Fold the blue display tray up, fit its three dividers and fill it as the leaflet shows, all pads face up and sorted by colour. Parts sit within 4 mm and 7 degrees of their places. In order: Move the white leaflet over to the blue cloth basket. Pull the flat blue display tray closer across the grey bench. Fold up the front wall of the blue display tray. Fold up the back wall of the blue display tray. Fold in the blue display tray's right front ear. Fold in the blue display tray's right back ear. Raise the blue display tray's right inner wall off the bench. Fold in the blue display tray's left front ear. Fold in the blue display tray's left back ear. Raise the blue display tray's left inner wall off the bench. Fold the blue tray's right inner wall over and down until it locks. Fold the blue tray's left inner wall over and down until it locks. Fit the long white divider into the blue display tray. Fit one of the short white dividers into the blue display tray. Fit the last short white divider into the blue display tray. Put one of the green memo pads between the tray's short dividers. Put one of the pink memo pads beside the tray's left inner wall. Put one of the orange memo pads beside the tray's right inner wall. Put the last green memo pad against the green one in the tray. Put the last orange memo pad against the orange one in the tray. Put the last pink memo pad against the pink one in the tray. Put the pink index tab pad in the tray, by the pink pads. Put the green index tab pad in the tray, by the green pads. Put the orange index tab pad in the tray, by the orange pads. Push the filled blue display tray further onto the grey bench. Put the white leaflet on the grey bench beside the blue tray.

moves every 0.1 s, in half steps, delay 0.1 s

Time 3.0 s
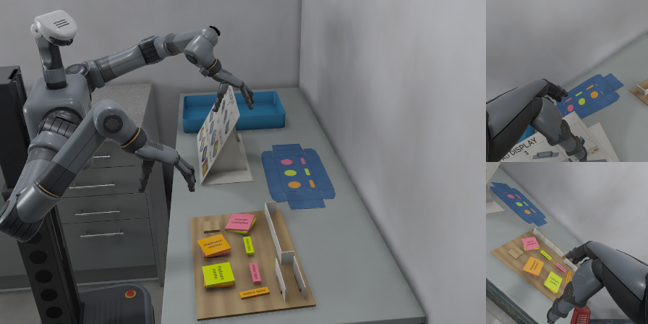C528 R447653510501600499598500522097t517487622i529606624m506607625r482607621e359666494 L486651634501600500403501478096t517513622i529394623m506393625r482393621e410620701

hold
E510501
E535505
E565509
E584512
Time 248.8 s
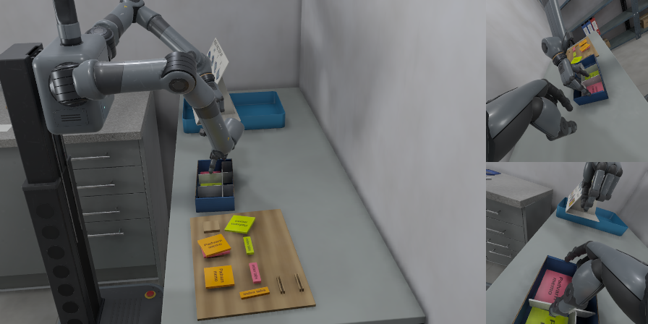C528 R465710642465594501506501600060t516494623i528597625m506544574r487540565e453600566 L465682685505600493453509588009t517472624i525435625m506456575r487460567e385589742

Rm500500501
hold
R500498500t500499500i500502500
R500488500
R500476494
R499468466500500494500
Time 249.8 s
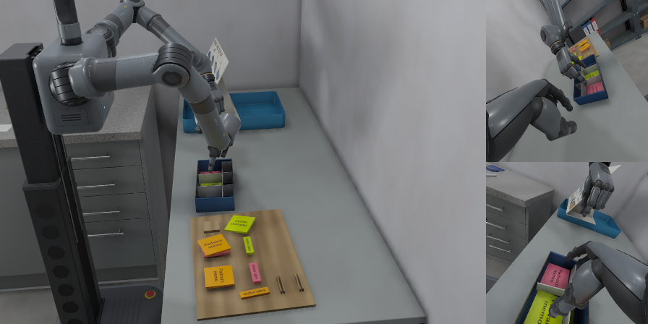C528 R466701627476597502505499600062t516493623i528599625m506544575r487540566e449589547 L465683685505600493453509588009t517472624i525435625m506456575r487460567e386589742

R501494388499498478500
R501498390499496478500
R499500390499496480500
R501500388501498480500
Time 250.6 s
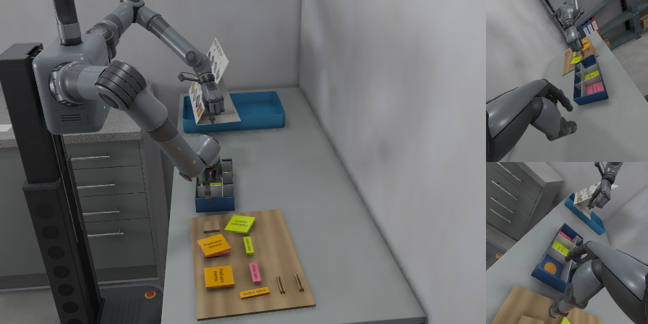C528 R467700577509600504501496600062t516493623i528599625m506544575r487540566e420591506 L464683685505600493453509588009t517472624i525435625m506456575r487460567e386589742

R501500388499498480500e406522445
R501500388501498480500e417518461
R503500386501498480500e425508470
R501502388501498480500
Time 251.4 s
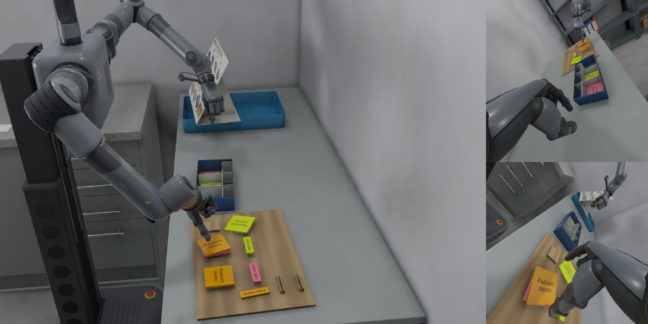C528 R469701528540591507497494600062t516493623i528599625m506544575r487540566e393594494 L464682685505600493453509588009t517472624i525435625m506456575r487460567e386589742

R501518410502500484500
R501520412502500484500
R502518418502498484500
R500514436500498486500
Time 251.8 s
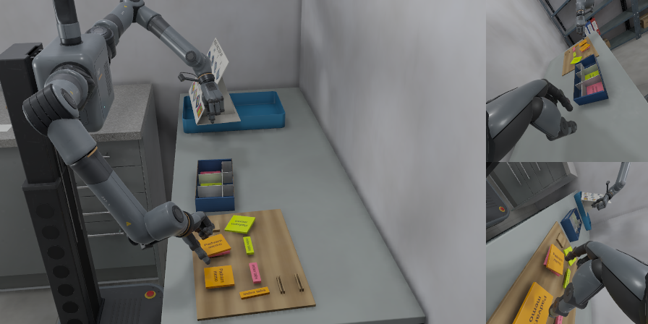C528 R469704508552585509495492600062t516493623i528599625m506544575r487540566e395597494 L464682685505600493453509588009t517472624i525435625m506456575r487460567e386589742

R501510458500500492500
R499504480
hold
R500500500498500498500
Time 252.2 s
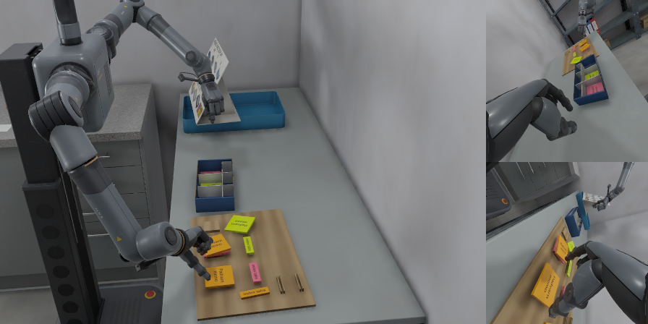C528 R469706501556582510494492599062t516493623i528599625m506544575r487540566e396599494 L465682685505600493453509588009t517472624i525435625m506456575r487460567e386589742

hold
R500500500500500500500
R500504500
R500524502e518510503
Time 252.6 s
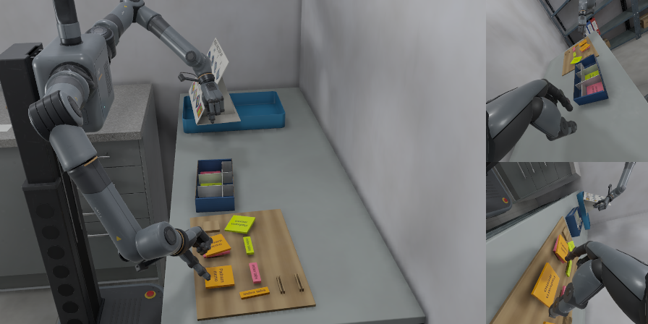C528 R470706501557582510494493600062t516493623i528599625m506544575r487540566e396599494 L464682685505600493453509588009t517472624i525435625m506456575r487460567e386589742

R500544502
R502546502
R500540500
R500532500
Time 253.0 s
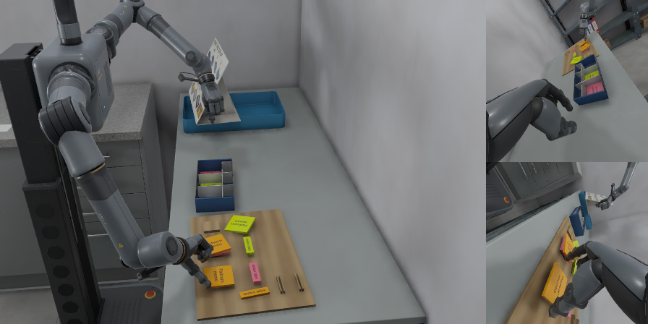C528 R470714501556582510493492599062t516493623i528599625m506544575r487540566e401605494 L465683685505600493453509588009t517472624i525435625m506456575r487460567e386589742

R498526500
R498516500
hold
R500500502
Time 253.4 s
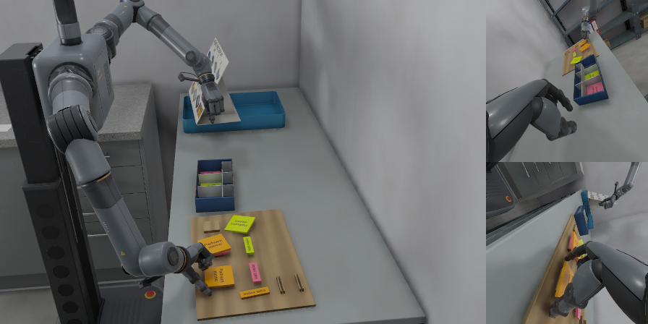C528 R469719501557582510494492600062t516493623i528599625m506544575r487540566e403608495 L464682685505600493453509588009t517472624i525435625m506456575r487460567e386589742

hold
Rt501504500i500497500
R502498500t500506500i499495500
hold
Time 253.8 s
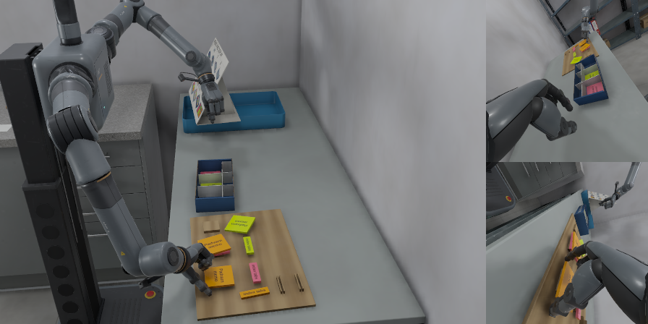C528 R470719501557582510494493600057t517497623i528596625m506544575r487540566e403608495 L464682685505600493453509588009t517472624i525435625m506456575r487460567e386589742

R502498502t500505500i500495500
Rt500506500i499495500
Rt500506500
Rt500501500i500499500
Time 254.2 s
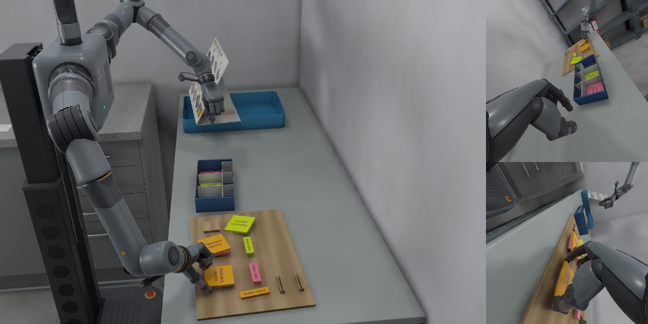C528 R470719501557582510494493600049t517502623i528591625m506544575r487540566e403607495 L465682685505600493453509588009t517472624i525435625m506456575r487460567e386589742

Rt500505501i499495501
Rt500510501i499489501m500500497r500500497
Rt501515500i499486500
Rm500500497r500500497
Rm500500497r500500497
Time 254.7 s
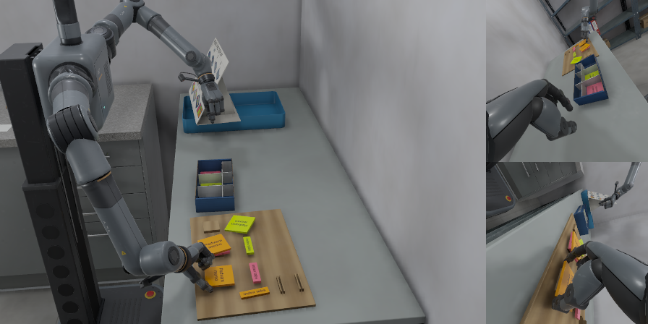C528 R470719501557582510494493600047t516504624i528590625m506544572r487540563e403607495 L465682685505600493453509588009t517472624i525435625m506456575r487460567e386589742

Rm500500497r500500497
R500498500m500500497r500500497
R500488500
R500472500m500500497r500501497
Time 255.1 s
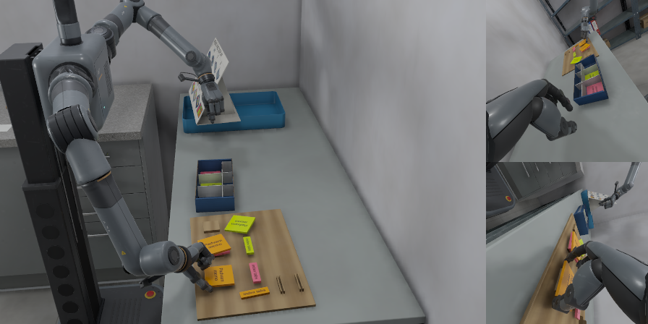C528 R470718501557582510494493600047t516504623i528590625m506544568r487540560e402607495 L465682685505600493453509588009t517472624i525435625m506456575r487460567e386589742

R500454500
R498442504
R501436520498500504500t503513500m500500497r500501499
R501436542498500512500
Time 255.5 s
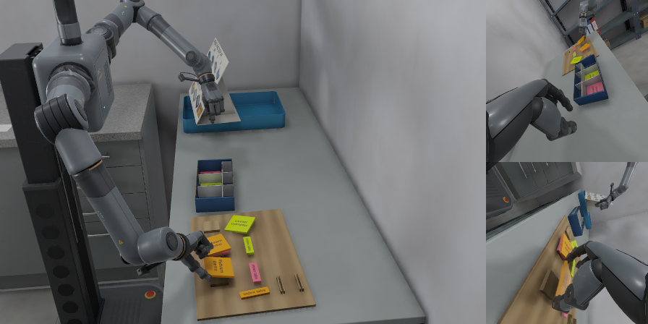C528 R470706503556583509494493600047t516504623i528590625m506544565r487541557e396598494 L464682685505600493453509588009t517472624i525435625m506456575r487460567e386589742

R502446570499502520500
R501462592497504526500
R501476602497502528500
R501484606497502528500
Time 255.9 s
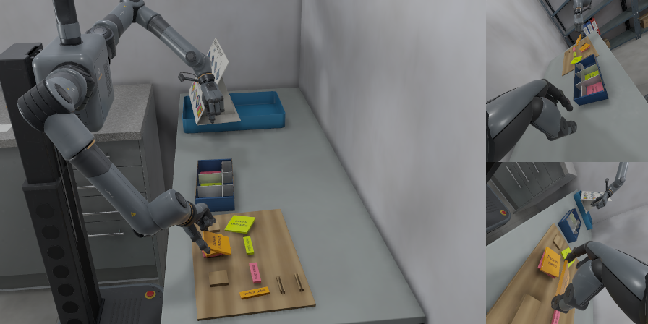C528 R470697521540591505497496600047t517504623i528590625m506544564r487542557e392593494 L464682685505600493453509588009t517472624i525435625m506456575r487460567e386589742

R501494606497504530500
R501498606497504530500
R501498606497504530500e556504514
R501498606499504530500
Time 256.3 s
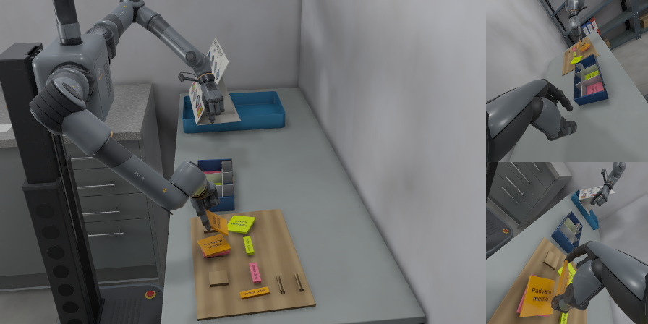C528 R469697544519598501500499600047t517504623i528590625m506544563r487542557e401594496 L464682685505600493453509588009t517472624i525435625m506456575r487460567e386589742

R501496608499504530500
R499498606497504532500
R501496604497504530500
R501496602499504530500t501513500m500501500r500501499
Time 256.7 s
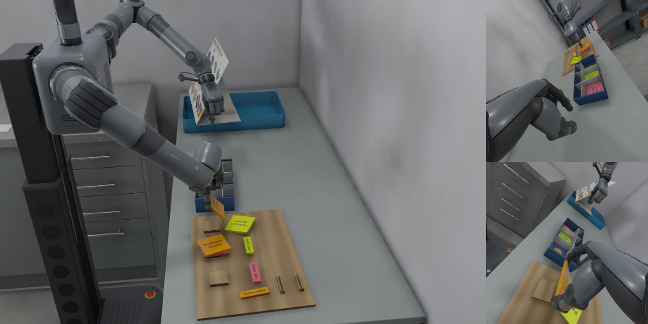C528 R469697568496600498503502600047t517504623i528590625m506544563r487542557e418595503 L465682685505600493453509588009t517472624i525435625m506456575r487460567e385589742

R501496600499504528500e578502556
R503496594499504526500e572500560
R501494590499502524500
R500494582499502522500
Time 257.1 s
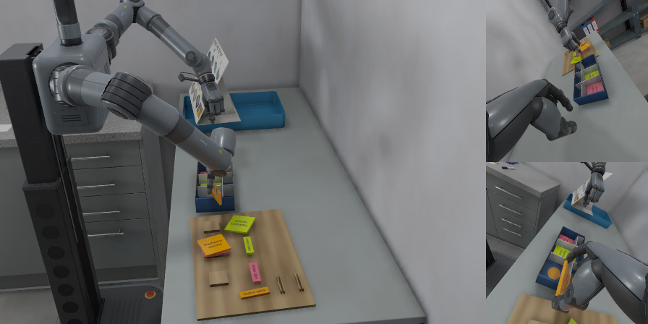C528 R468696589475597497505504600048t516504623i528590625m506545563r486543556e434596516 L465683685505600493453509588009t517472624i525435625m506456575r487460567e385589742

R500494564501504518500
R499496544500502512500
R499498522
hold
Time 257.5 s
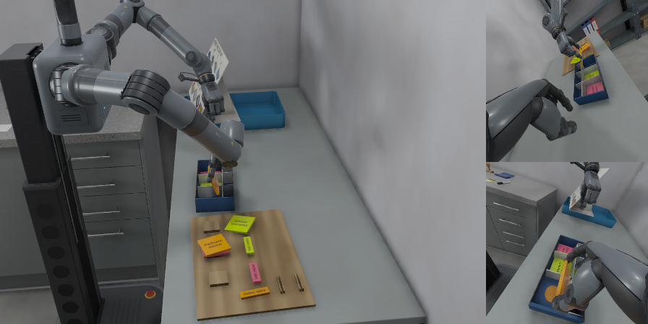C528 R468695599466594497506506600048t516504623i528590625m506545563r486543556e440597523 L465683685505600493453509588009t517472624i525435625m506456575r487460567e385589742

hold
hold
hold
R498500500502500494500
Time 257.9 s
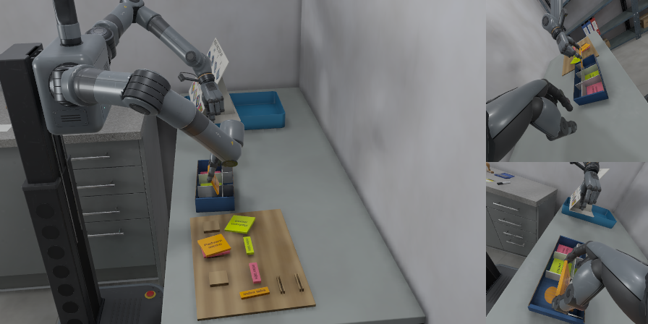C528 R468695599466594497506505600048t516504623i528590625m506545563r486543556e440597523 L465682685505600493453509588009t517472624i525435625m506456575r487460567e385589742

R496500500502500486500
R494498498501500482500
R494498498501500482500
R494498498501500482500
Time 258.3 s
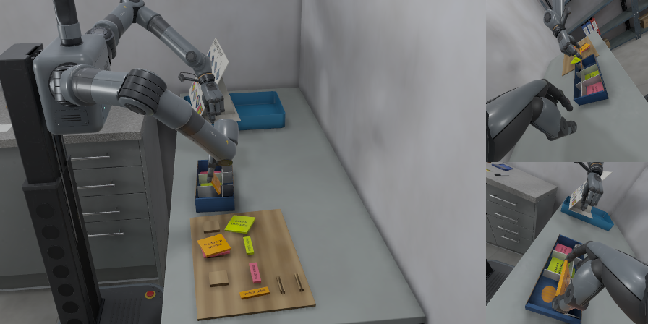C528 R467695599478597498506503600048t516504623i528590625m506545563r486543556e437596520 L464682685505600493453509588009t517472624i525435625m506456575r487460567e385589742

R494500498501500482500
R496500500501500482500
R496500500501498482500
R494498498501498482500
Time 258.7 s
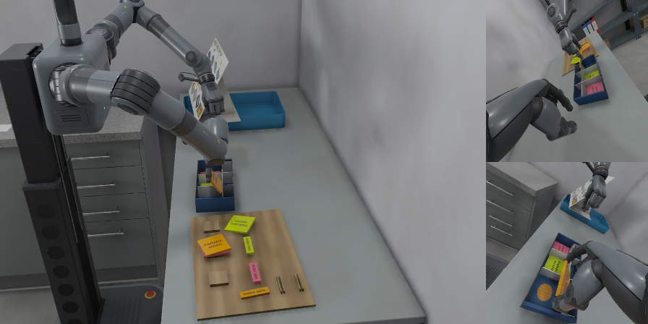C528 R467695599492600499506501600048t516504623i528590625m506545563r486543556e434594517 L465683685505600493453509588009t517472624i525435625m506456575r487460567e385589742

R492498500502500484500
R494500500502500484500
R496500498501500482500
R494500498501500482500
